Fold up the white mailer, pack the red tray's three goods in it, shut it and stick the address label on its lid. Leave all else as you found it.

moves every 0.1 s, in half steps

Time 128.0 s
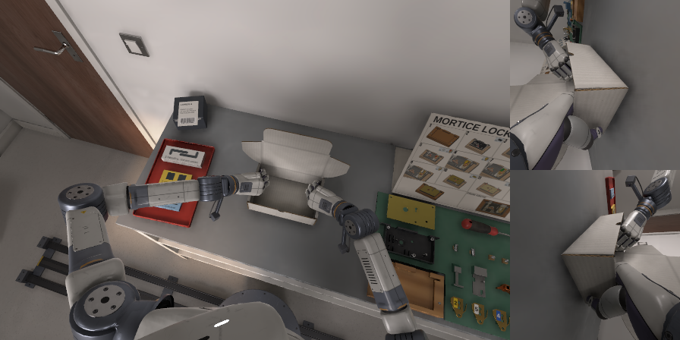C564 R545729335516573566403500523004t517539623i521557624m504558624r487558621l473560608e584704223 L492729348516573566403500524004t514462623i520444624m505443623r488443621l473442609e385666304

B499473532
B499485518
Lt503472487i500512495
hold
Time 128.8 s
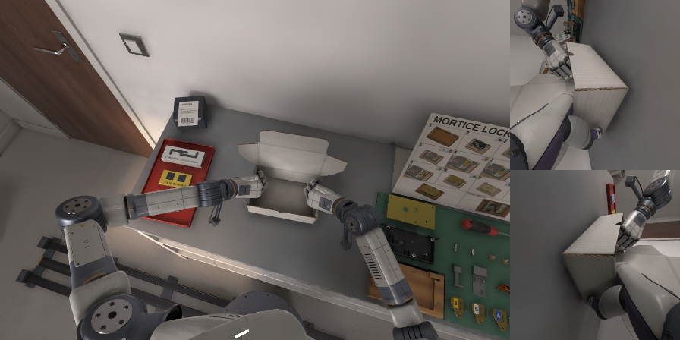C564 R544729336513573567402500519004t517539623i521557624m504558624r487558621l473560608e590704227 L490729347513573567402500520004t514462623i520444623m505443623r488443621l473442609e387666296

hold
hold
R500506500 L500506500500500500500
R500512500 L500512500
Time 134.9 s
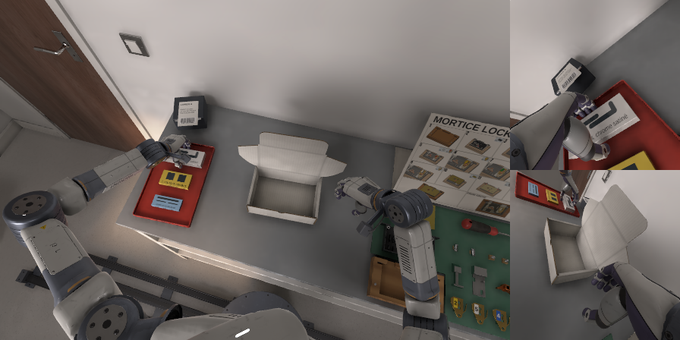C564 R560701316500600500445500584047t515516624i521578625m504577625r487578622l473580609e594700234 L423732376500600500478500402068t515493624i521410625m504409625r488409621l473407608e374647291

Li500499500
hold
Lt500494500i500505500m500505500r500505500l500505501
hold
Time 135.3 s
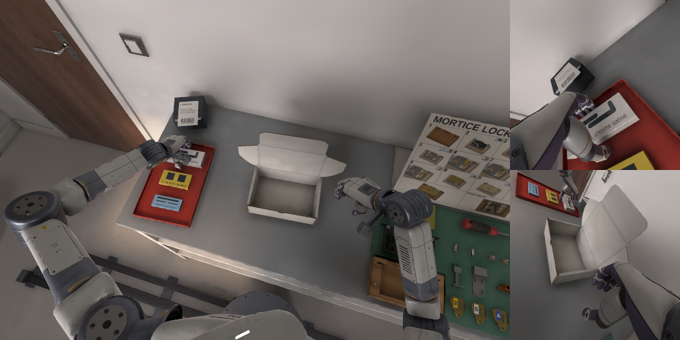C564 R560701316500600500445500584047t515516624i521578625m504577625r487578622l473580609e594700234 L423733376500600500478500402070t515495624i521411625m504411625r488410621l473409608e374648291

Lt500494500i500505500m500505500r500505500l500507501
Lt500495500i500505500m500505500r500505500l500506500
Lt500495500i500505500m500505500r500505500l500505500
Lt500496500i500505500m500505500r500505500l500504500
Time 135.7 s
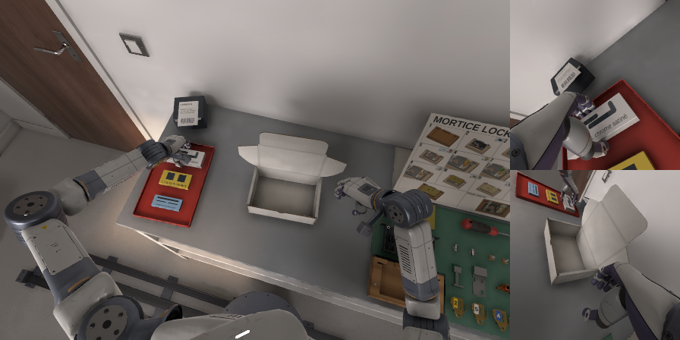C564 R560701316500600500445500584047t515516624i521578625m504577625r487578622l473580609e594700234 L423732376500600500478500402056t515488624i521417625m504417625r488417621l473418609e374648291

Lt500499500i500501500m501500500r500505500
Lt500494500i500502500m501500500r500501500
Lt500488499i500504500m500501500
Lt500485499i500506500m500503500r500501500
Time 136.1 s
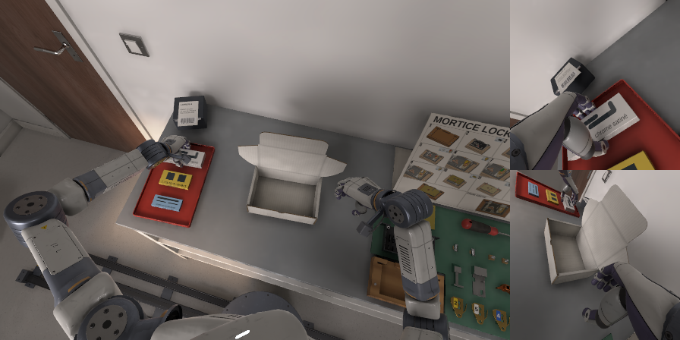C564 R560701316500600500445500584047t515516624i521578625m504577625r487578622l473580609e594700234 L423732376500600500478500402054t515487624i521418625m504417625r488418622l473420609e374648291

L500486500t500487499
L500462500t500487498i500508499m500505499l500502500
L506438495
L516424480
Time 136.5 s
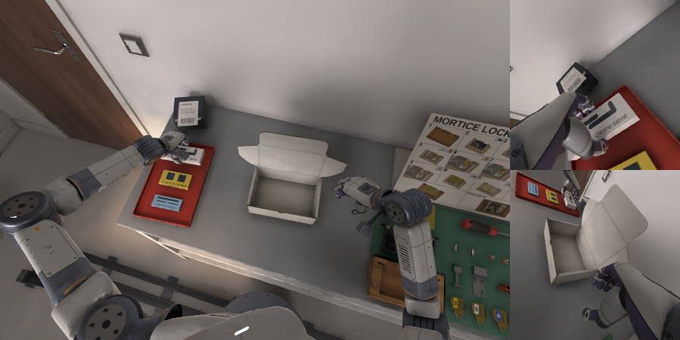C564 R560701317500600500445500584047t515516624i521578625m504577625r487578622l473580609e594700234 L423724375500600500478500402053t515487624i521418625m504418625r488418622l473421609e372645290

L524422467
L530424460e479470478
L524442467e486476485
L512472482
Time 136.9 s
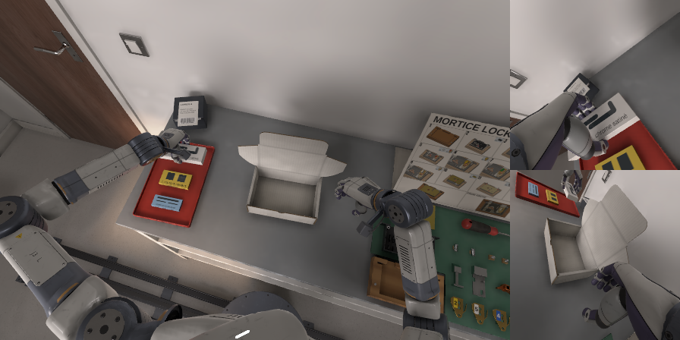C564 R560701316500600500445500584047t515516624i521578625m504577625r487578622l473580609e594700234 L428711368500600501478500402053t515487624i521419625m504418625r488418622l473421609e368640286

L502494496
hold
hold
L541492469
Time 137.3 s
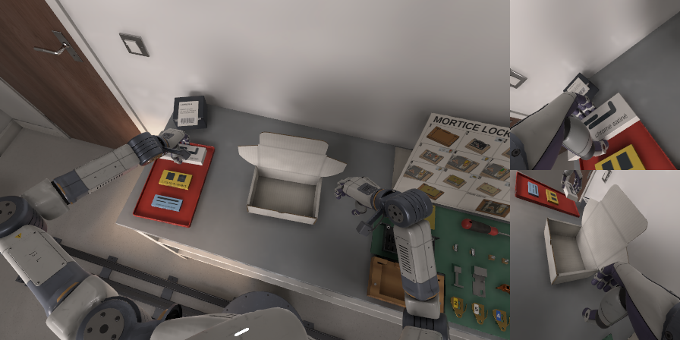C564 R560701317500600500445500584047t515516624i521578625m504577625r487578622l473580609e594700234 L429711368500600500479500402053t515487624i521419625m504418625r487418622l473421609e368639285

L581488438
L600486426500500500500
L598486426500498500500
L599486430e530510537
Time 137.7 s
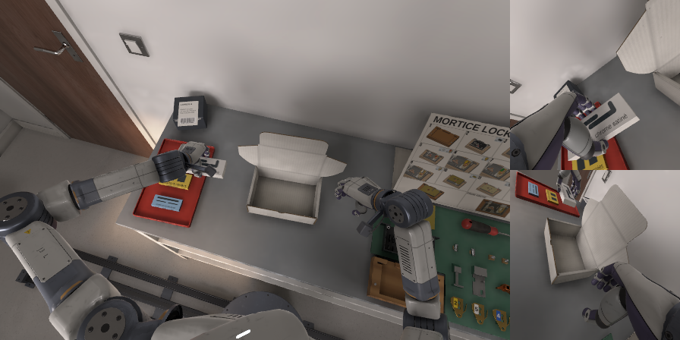C564 R560701316500600500445500584047t515516624i521578625m504577625r487578622l473580609e594700234 L450708352500600500479500402053t515487624i521419625m504418625r487418622l473421609e371642289

L599488436e542510548
L605490448e559516560
L608494457e574520566
L613496467e584524567
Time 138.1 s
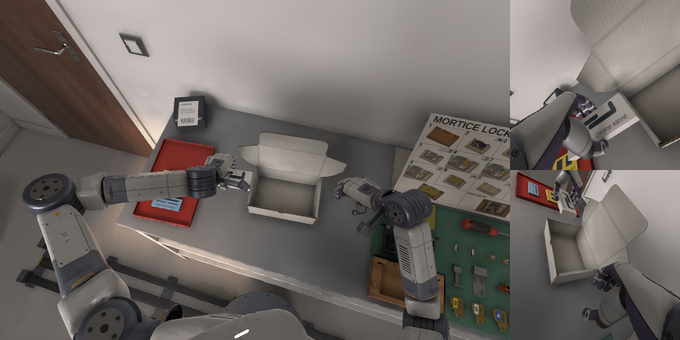C564 R560701316500600500445500584047t515516624i521578625m504577625r487578622l473580609e594700234 L472707341500600500479500402053t515487624i521419625m504418625r487418622l473421609e383645301

L618496476e600524567
L618498478e612522562
L619496480e615520553
L618496478e616518543
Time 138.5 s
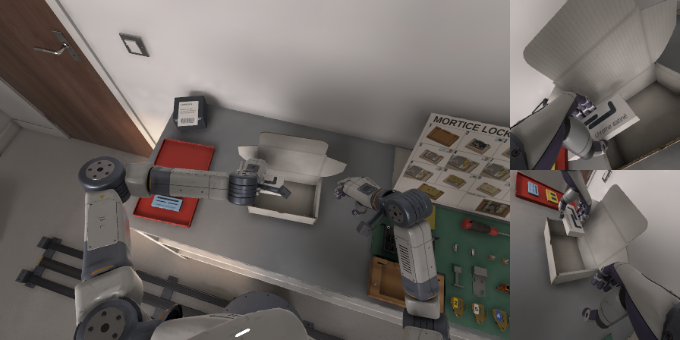C564 R560701316500600500445500584047t515516624i521578625m504577625r487578622l473580609e594700234 L498707337500600500479500402053t515487624i521419625m504418625r487418622l473421609e406650314

L614500479e615516533
L593516483e595522517
L563538489e567528504
L530560495e534534494
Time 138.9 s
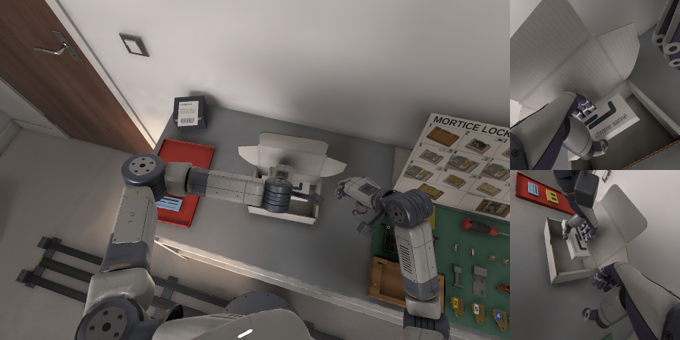C564 R560701316500600500445500584047t515516624i521578625m504577625r487578622l473580609e595700234 L516713334500600500479500402053t515487624i521419625m504418625r487418622l473421609e426655318

L508576497e513538488
L498580498e504542485
L498572500e503536488
L500552500e503524492
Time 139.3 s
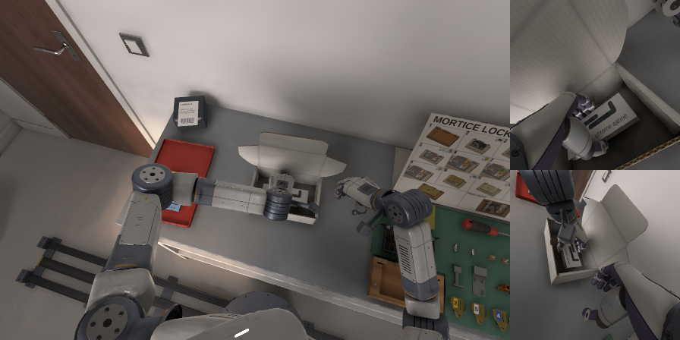C564 R560701316500600500445500584047t515516624i521578625m504577625r487578622l473580609e594700234 L516730334500600500479500402053t515487624i521419625m504418625r487418622l473421609e429664316

L500534500t499490499i500505500m500503500e503514494
L500514500t500497500i500502500m500501500r500501500
L498502498t500501500i500499500m500499500r500499500l500499500
Lt500503500i500497500m500497500r500496500l500497500
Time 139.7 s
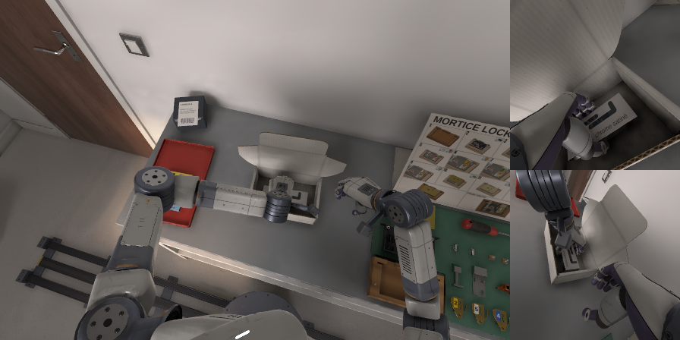C564 R560701316500600500445500584047t515516624i521578625m504577625r487578622l473580609e594700234 L516733334500600500479500402056t515488624i521417625m504417625r487417622l473421609e429666315

Lt500505500i500495500m500495500r500494500l500494500
Lt500509500i500492500m500492500r500493500l500491500
R500498500 Lt500506500i500495500m500495500
Li500498500m500498500
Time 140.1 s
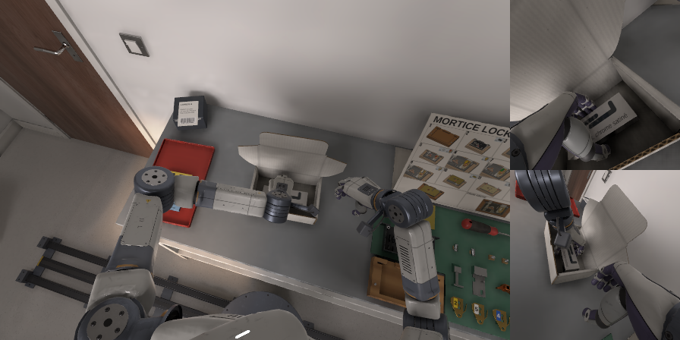C564 R560701316500600500445500584047t515516624i521578625m504577625r487578622l473580609e594700234 L516733334500600500479500402071t515496624i521410625m504410625r487410622l473411609e429666315

L500496500l500497499
L498468500
L496436498500498500500
L490408499e484454516
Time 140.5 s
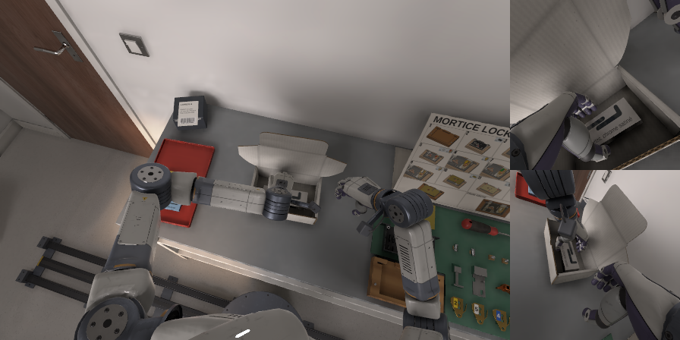C564 R560701316500600500445500584047t515516624i521578625m504577625r487578622l473580609e594700234 L515723333500600500480500402071t515496624i521410625m504410625r487410622l473408608e428663316

L480396498e474444517
L452416504e449448508
L423450509
L399474516
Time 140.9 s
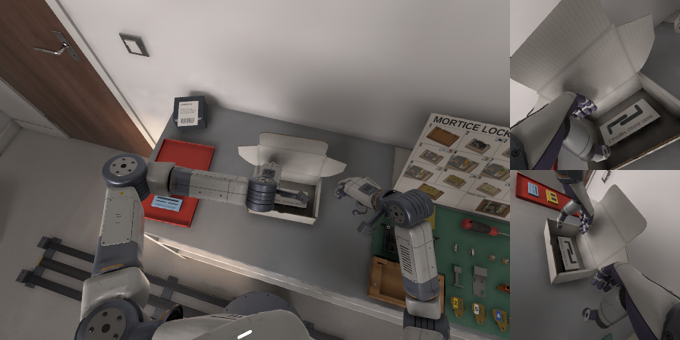C564 R560701316500600500445500584047t515516624i521578625m504577625r487578622l473580609e595700234 L503708335500600500480500402071t515496624i521410625m504410625r487410622l473408608e417653317

L387488517
L381494518e382474453
L381496518e385472443
L385498519e394472436
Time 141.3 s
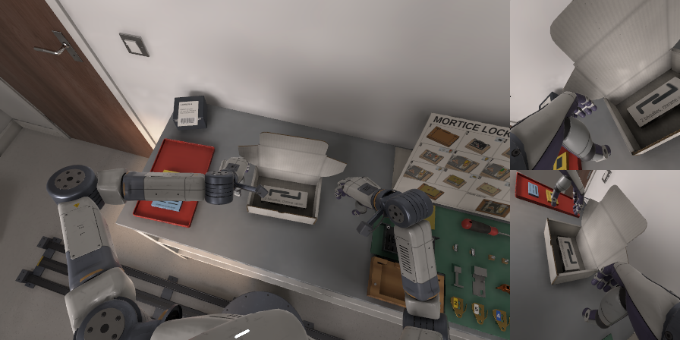C564 R560701316500600500445500584047t515516624i521578625m504577625r487578622l473580609e594700234 L477706339500600500480500402071t515496624i521410625m504410625r487410622l473408608e392648307

L385504519m500499500e401472429
L386514523
L388522525500502500500t500501500i500499500r500499500l500499500
L387530529
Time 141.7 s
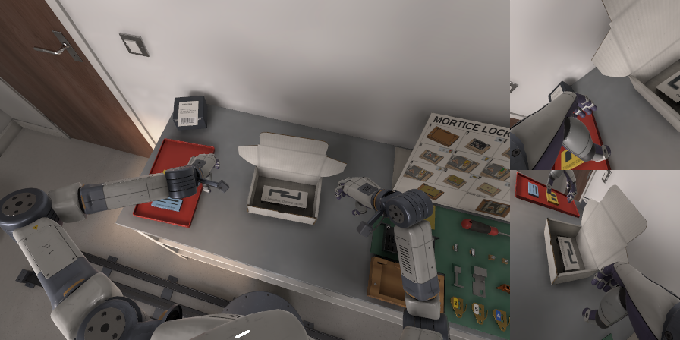C564 R560701316500600500445500584047t515516624i521578625m504577625r487578622l473580609e594700234 L453710344500600500479500402072t515497624i521410625m504410625r487409622l473408608e373643291

L389532529t500502500i500498500m500499500r500498500l500498499
L391532529
L389534529500500500500t500502500m500498500r500498500
L389534529i500499500l499497499
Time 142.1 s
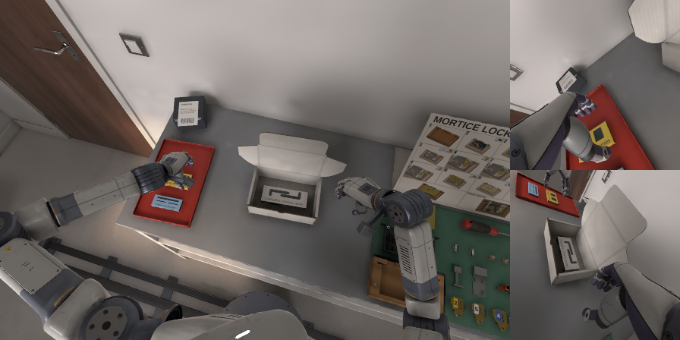C564 R560701316500600500445500584047t515516624i521578625m504577625r487578622l473580609e594700234 L429717350500600500479500402075t515498624i521408625m504408625r487407622l473409608e363640277

L398532526
L434520518
hold
L500500500
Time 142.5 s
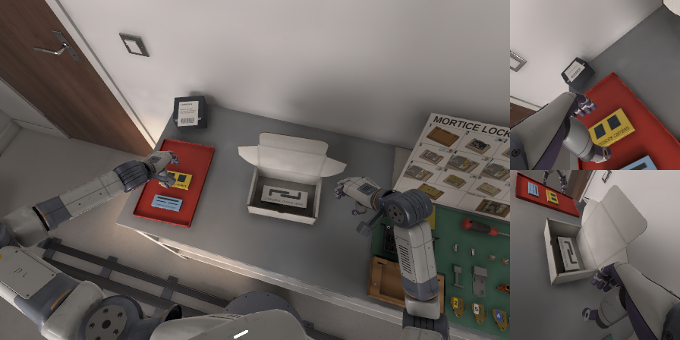C564 R560701316500600500445500584047t515516624i521578625m504577625r487578622l473580609e594700234 L417721353500600500479500402076t515499624i521408625m504408625r487407622l472406607e361639272

hold
hold
hold
L500524500t500499500i500501500m500501500r500501500
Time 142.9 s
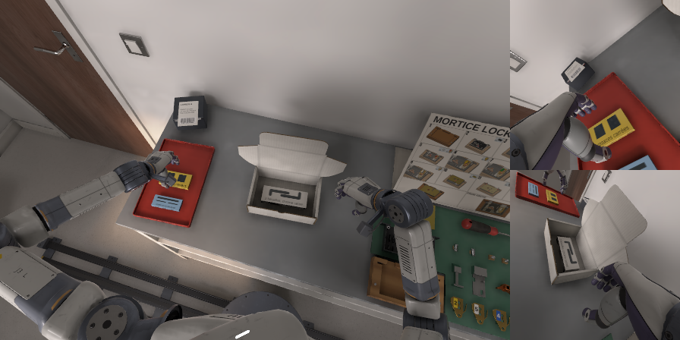C564 R560701316500600500445500584047t515516624i521578625m504577625r487578622l473580609e595700234 L417721353500600500479500402076t515499624i521408625m504408625r487407622l472406607e361639272

L500546500t500498500m499500500r500502500l500501501e510510519
L500548500t500494501i500503501m500501500
L500534502t500498500i500502500m500503500r500502500l500502501
L502532500t500496500i500502500m500501500
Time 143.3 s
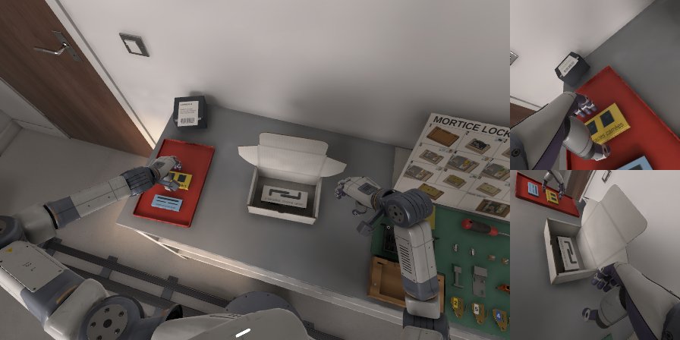C564 R560701316500600500445500584047t515516624i521578625m504577625r487578622l473580609e595700234 L417730353500600500479500402070t515495625i521410626m504409625r487409622l472408608e362641275

L500526500t500493500i500503500m500502500
L500516500t500501500i500500499
L500504500500502500500i500499500
hold
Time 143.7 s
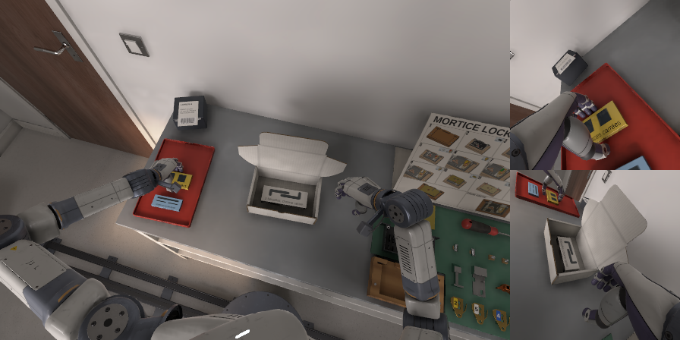C564 R560701316500600500445500584047t515516624i521578625m504577625r487578622l473580609e595700234 L417733353500600500478500402069t515494625i521411625m504411625r487410622l472408608e363642276

Lt500497500i500506500m500505500r500505500l500505501
Li500504500
Li500504500m500505500r500505500l500505500
Lt500496500i500505500m500505500r500505500l500504500
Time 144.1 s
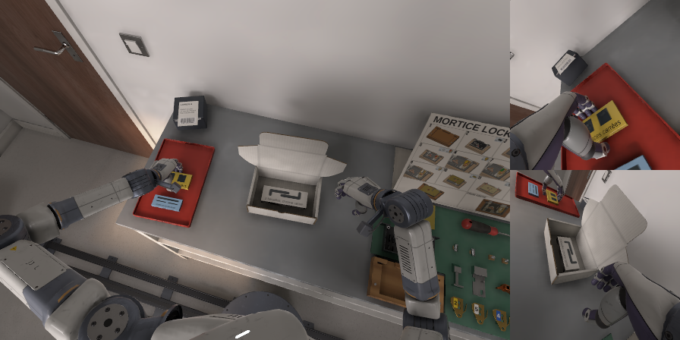C564 R560701316500600500445500584047t515516624i521578625m504577625r487578622l473580609e595700234 L417733353500600500478500402060t515491625i521415626m504416625r487415622l473415609e363642276

Lm500505500r500505500l500504500
Lt500496500i500505500m500505500r500505500l500505500
Lt500496500i500505500m500505500r500505500l500504500
Lt500501500i500501500m500501500r500505500l500504500
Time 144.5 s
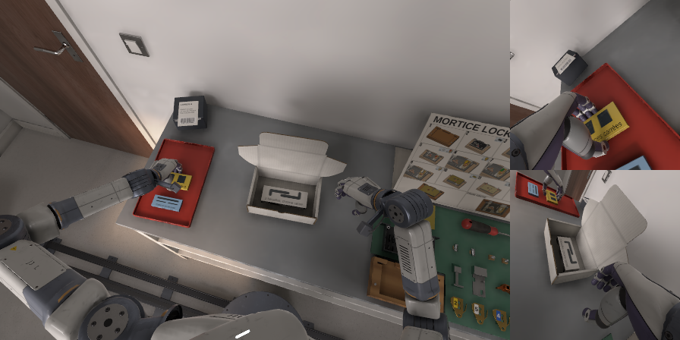C564 R560701316500600500445500584047t515516624i521578625m504577625r487578622l473580609e595700234 L417733353500600500478500402053t516489625i521421626m504421626r487421622l473420609e363642276

Lt500496500i500501500l500503500
Lt500489499i500503499m500501499r500501500
L500496500t500486498i500506499m500503499r500502499
L500476500r500503499
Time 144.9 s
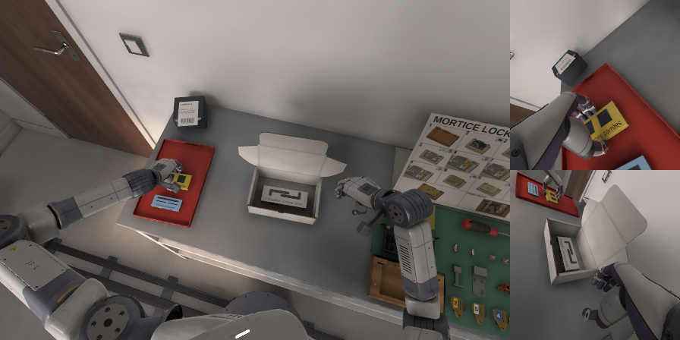C564 R560701316500600500445500584047t515516624i521578625m504577625r487578622l473580609e595700234 L417732353500600500478500402051t516487624i521421625m504421625r487422622l473423609e363642276

L502450502t500487498i500509499m500505499l500502500
L512434499
L524430495t499487499
L534426494
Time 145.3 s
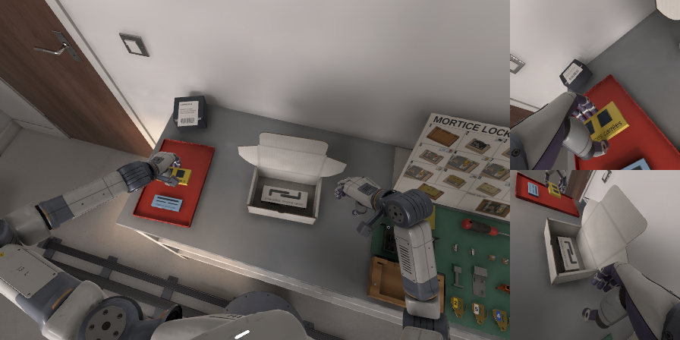C564 R560701316500600500445500584047t515516624i521578625m504577625r487578622l473580609e595700234 L421718352500600500478500402051t516488624i521422625m504422625r487422621l473424609e361639274

L536428496
L524454497
hold
hold
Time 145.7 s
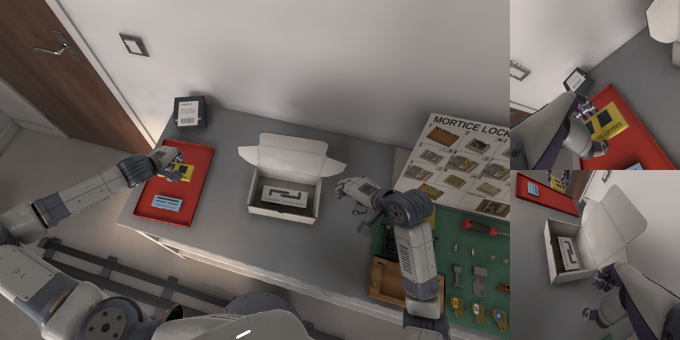C564 R560701316500600500445500584047t515516624i521578625m504577625r487578622l473580609e595700234 L425711352500600500478500402051t516488624i521422625m504422625r487422621l473425609e361637273

hold
hold
L551496488500498500500
L600490476e528510553
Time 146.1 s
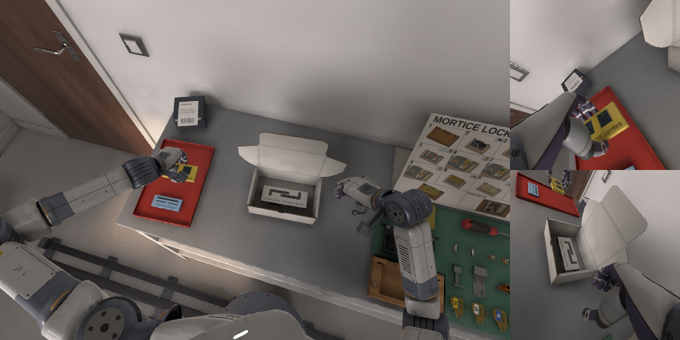C564 R560701316500600500445500584047t515516624i521578625m504577625r487578622l473580609e595700234 L432710350501600500479500402051t515488624i521422625m504422625r487422621l473425609e362638275

L622488472e540514568
L620490472e551520573
L618492472e559524576
L618492474500498500500e572526580
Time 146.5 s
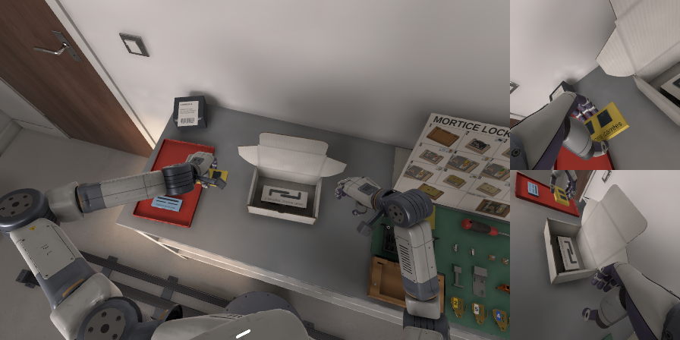C564 R560701316500600500445500584047t515516624i521578625m504577625r487578622l473580609e595700234 L457708344500600500479500402051t515488624i521422625m504422625r487422621l473425609e373642291

L618494476e582528579
L620496476e591526576
L620498478e599522571
L621498480e606522564
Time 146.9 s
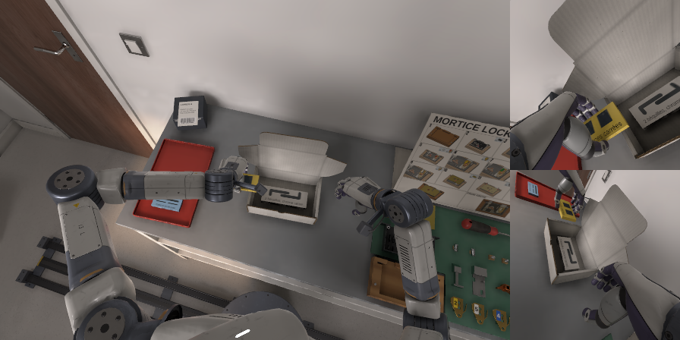C564 R560701316500600500445500584047t515516624i521578625m504577625r487578622l473580609e594700234 L483708339500600500480500402051t515488624i521422625m504422625r487422621l473425609e392647307

L621500480e613522555
L618500478e616520545
L616500479e617518535
L610508479e609520524
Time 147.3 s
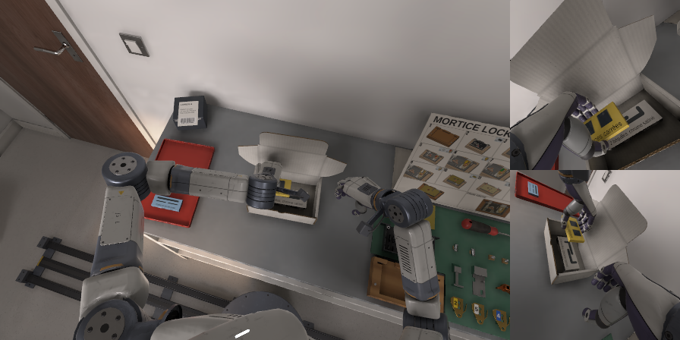C564 R560701316500600500445500584047t515516624i521578625m504577625r487578622l473580609e594700234 L509708335500600500480500402051t515488624i521422625m504422625r487422621l473425609e417652317

L573534488e573526508
L532562494e534534496
L506576499e511540489
L498576500e505536487
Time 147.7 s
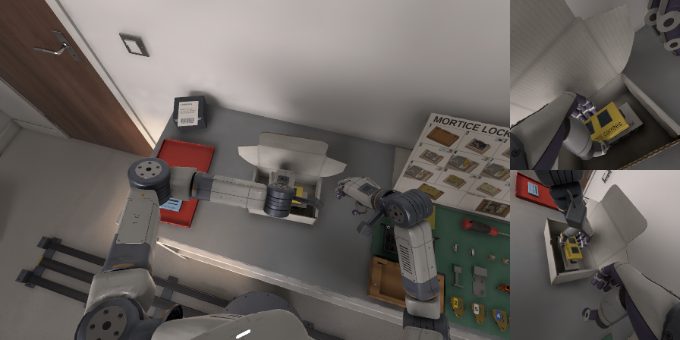C564 R560701316500600500445500584047t515516624i521578625m504577625r487578622l473580609e595700234 L516721334500600500480500402051t515488624i521422625m504422625r487422621l473425609e428659317

L498556500
L500534500t500489499i499505500m500503500r501502500
L500516498t500496500i500502500m500501500r500501500
Lt500501500i500499500m500499500r500499500l500499500
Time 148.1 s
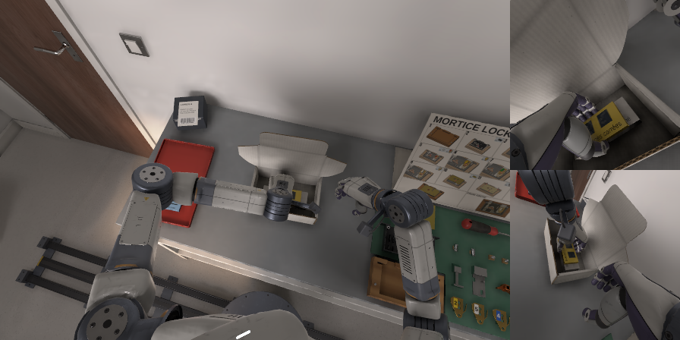C564 R560701316500600500445500584047t515516624i521578625m504577625r487578622l473580609e594700234 L516728334500600500480500402052t515489624i521421625m504421625r487422622l473425609e429663316

Lt500503500i500497500m500497500r500497500l500496500
Lt500505500i500495500m500495500r500495500l500494500
Lt500508500i500491500m500491500r500490500l500489500
Lt500504500i500493500
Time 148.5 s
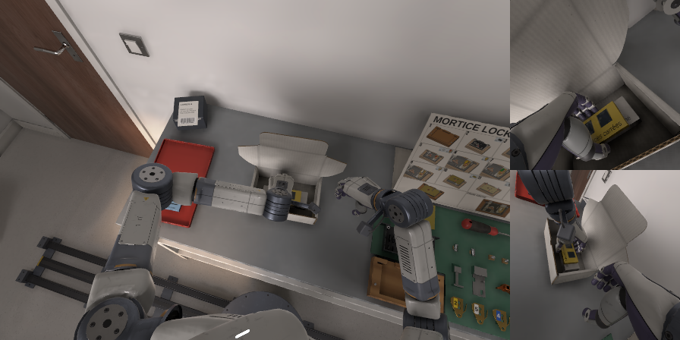C564 R560701316500600500445500584047t515516624i521578625m504577625r487578622l473580609e594700234 L516728334500600500480500402066t515495625i521414625m504414625r487414622l473414609e429663316

hold
L500494500
L498468500l500499500
L494438501
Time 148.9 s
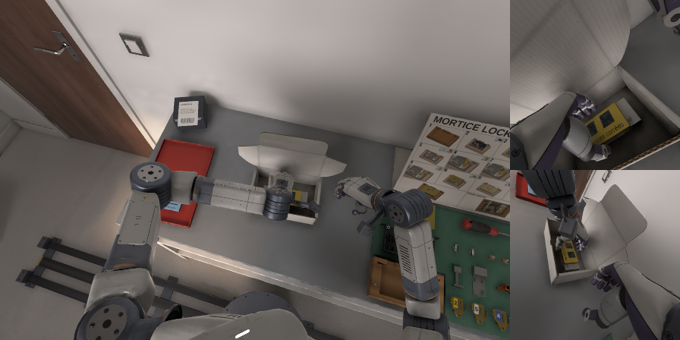C564 R560701316500600500445500584047t515516624i521578625m504577625r487578622l473580609e594700234 L515723334500600500480500402069t515495624i521412625m504411625r487411622l473411609e428662316

L482414500l500498500e475456513
L464410498l500498499e461448511
L432436506e427458498
L403470513e399472481
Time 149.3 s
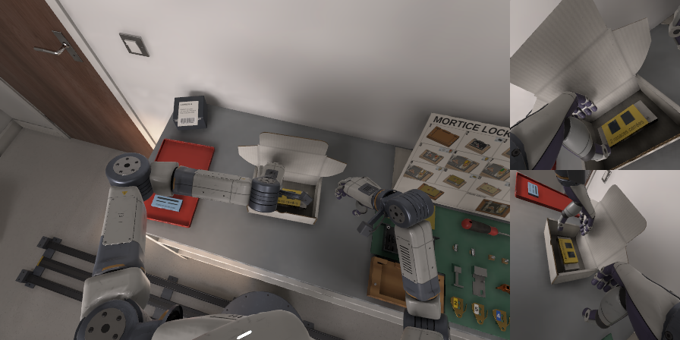C564 R560701316500600500445500584047t515516624i521578625m504577625r487578622l473580609e594700234 L505708334500600500480500402069t515495624i521412625m504411625r487411622l473412610e419653317

L385490517l499497499e383478467
L381494518e386474457
L381496518e383474445
L383496516t500498500i500501500e390474436
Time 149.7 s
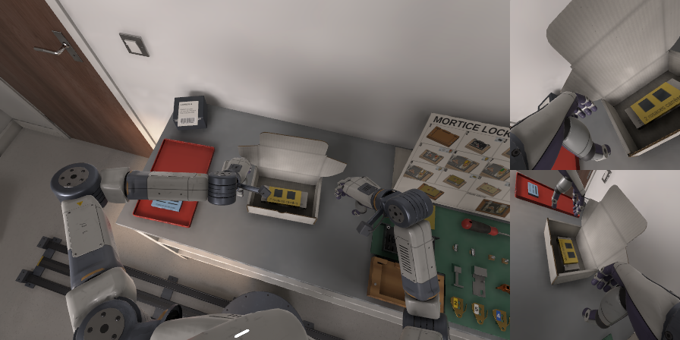C564 R560701316500600500445500584047t515516624i521578625m504577625r487578622l473580609e594700234 L479706338500600500480500402069t515495624i521412625m504411625r487411622l473412609e394648308

L384502509t500499500e397476427
L383508501t500499500m500501500r500501500l499499500e404478418
L384518493e413478413
L388526485t500499500r500502500
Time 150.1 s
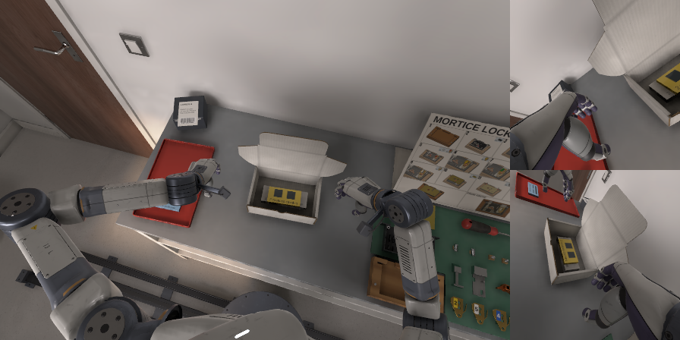C564 R560701316500600500445500584047t515516624i521578625m504577625r487578622l473580609e594700234 L454709338500600500480500402067t515494624i521412625m504412625r487412622l472411609e373642291

L389530481500502500500t500494500i500503500m500501500r500501500
L389532477t499500500i500501500r500501500l500501500
L387532477t500495500i500503500m500502500r500501500
L389530479t500499500i500501500m501500500r500502500
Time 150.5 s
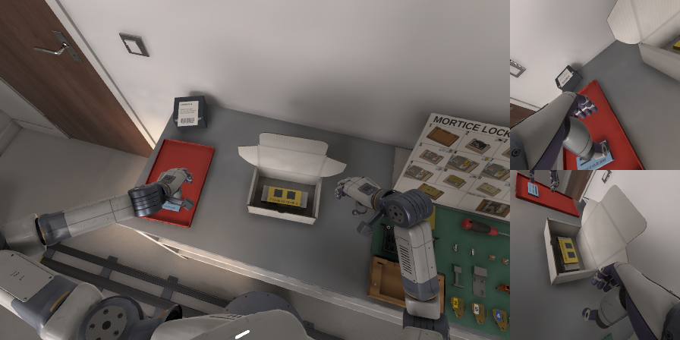C564 R560701316500600500445500584047t515516624i521578625m504577625r487578622l473580609e595700234 L430716333500600500479500402061t515491624i521415625m504413625r487413622l472412609e360638270

L387532479t499500500m500502500r500501500
L395530480t500502500
L436518487
L479506496
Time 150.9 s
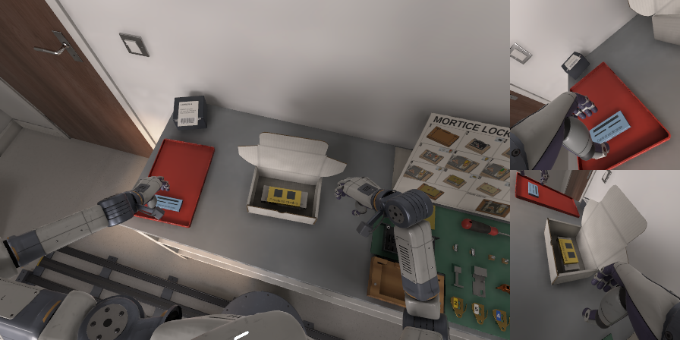C564 R560701316500600500445500584047t515516624i521578625m504577625r487578622l473580609e594700234 L412721329500600500478501402061t515492624i521415625m504415625r487414622l472412609e355632255

hold
L502500502
L500500500500502500500
hold
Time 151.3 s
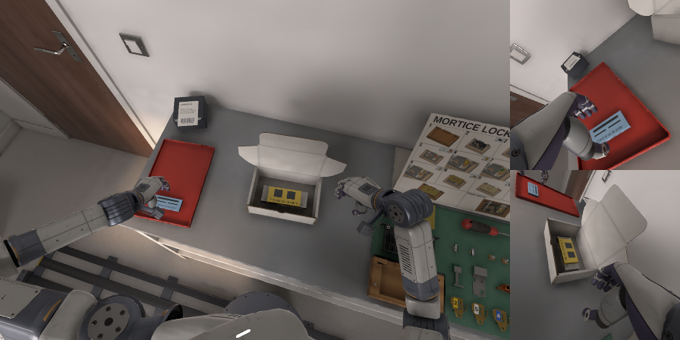C564 R560701316500600500445500584047t515516624i521578625m504577625r487578622l473580609e595700234 L412721330500600500478500403062t515492624i521415625m504415625r487414622l472412609e355632255

L498512500t500497500i500502500m500501500r500502500l500502500
L500534502t500492500i500504500m500502500
L502546504t500498500i500501500m500501500r500503500l500503500
L502542502t500494500i500504500m500503500
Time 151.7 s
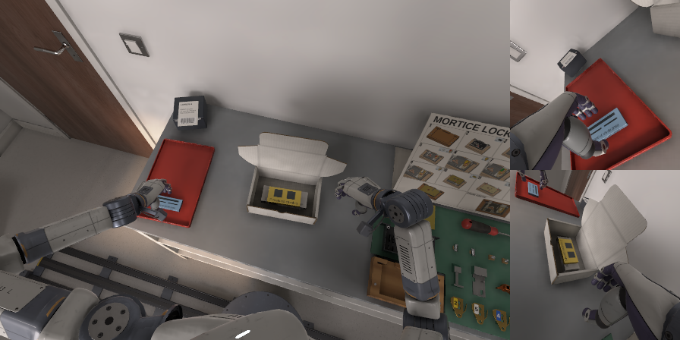C564 R560701316500600500445500584047t515516624i521578625m504577625r487578622l473580609e594700234 L412728330500600500478500403055t515487625i521418625m504416625r487416622l472415609e355634258

L500534500t500499500i500501500m500501500r500503500l500502500
L500528500t500494500i500504500m500502500r500502500
L500520498t500502500i500499500
L500510500i500499500
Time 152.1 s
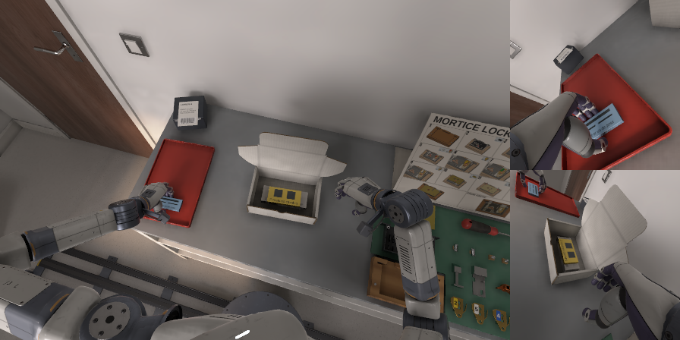C564 R560701316500600500445500584047t515516624i521578625m504577625r487578622l473580609e595700234 L412733330500600500478500403050t515485625i521420625m504418625r487419622l473416609e356636261

Li500499500m500501500
hold
Lt500496500i500505500m500505500r500505500l500504500
hold
Li500505500m500505500r500505500l500504500
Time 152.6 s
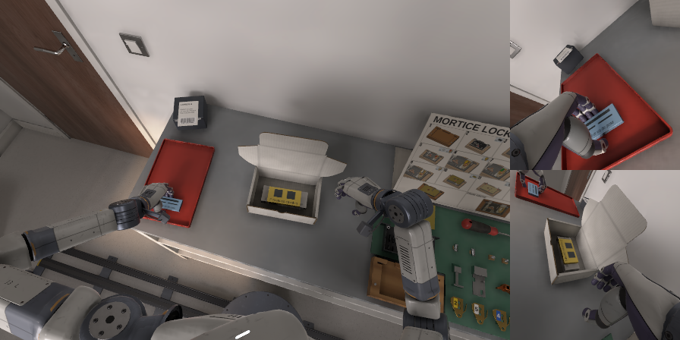C564 R560701316500600500445500584047t515516624i521578625m504577625r487578622l473580609e594700234 L412733330500600500478500403047t515484625i521423625m504422625r487422622l473420609e356636261

Lt500496500i500505500m500505500r500505500l500504500
Lt499496500i500505500m500505500r500505500l500504500
Lt499496500i500505500m500505500r500505500l500504500
Lt499500500i500505500m500505500r500505500l500504500
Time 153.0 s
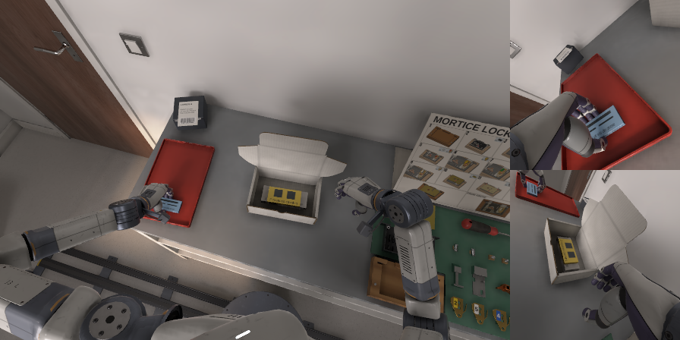C564 R560701316500600500445500584047t515516624i521578625m504577625r487578622l473580609e594700234 L412733330500600500478500403040t515482625i521428626m504428625r487428622l473424609e356636261

Lt500497500i500501500m500501500r500505500l500507500
Lt500491498i500503499r500501500
Lt501484497i500504499m500501499r500501500
L500486500i500505499r500502499
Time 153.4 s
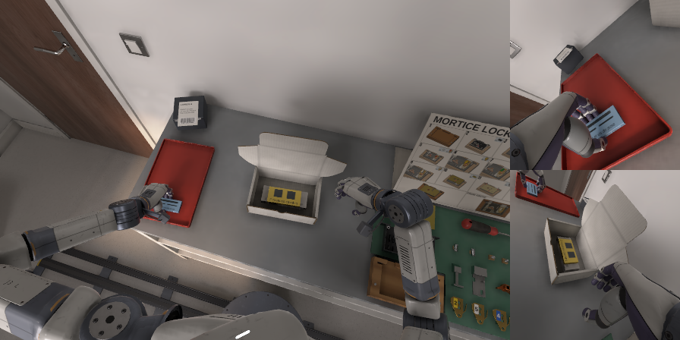C564 R560701316500600500445500584047t515516624i521578625m504577625r487578622l473580609e594700234 L412733330500600500478500403038t516481624i521428625m504428625r487429622l473431609e356636261

L500460500t500486498i500508499m500504499l500501500
L509438507
L522430514
L535430522r501502500
